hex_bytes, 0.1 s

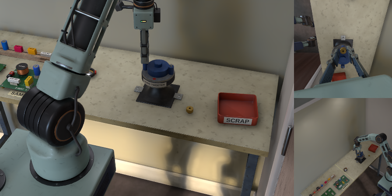R -26 782 1153, -1 100 0, 3 0 100, 30. Base. Camera 944, -2 64 76, 100 2 0

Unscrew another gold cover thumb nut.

8017FE8047FC803AC7C87800800800
